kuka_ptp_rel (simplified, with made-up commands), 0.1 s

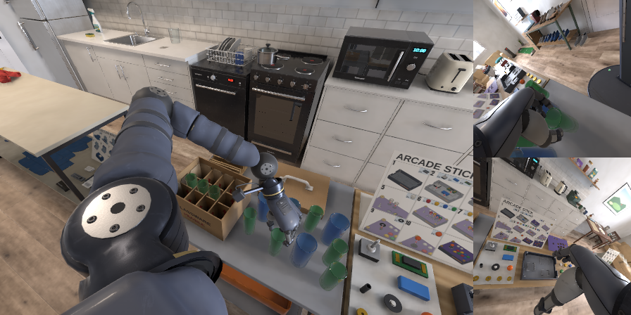R joints 109 57 -68 122 -95 100 -118, 451 -217 1270, 0 0 -100, 100 0 0, 96, tips 15 -12 123, 21 106 124, 4 106 125, -13 107 122, -28 104 102. L joints 89 72 -120 118 111 -39 -62, 367 229 908, 0 0 -100, -2 100 0, 25, tips 15 -20 124, 15 -75 125, 6 -43 74, -10 -40 66, -21 -39 59. Torso joints 757. Base. Head 54 42. Camera 99 68 1476, 43 60 -67, 81 -58 0

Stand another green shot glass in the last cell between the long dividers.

L: GRIP(8.9)
L: SET_thumb({thumb_x 0.0, thumb_y -1.3, thumb_z -1.1})
L: SET_index({index_x 0.1, index_y 1.4, index_z -1.1})
L: SET_little({little_x -0.1, little_y -1.2, little_z -0.5})
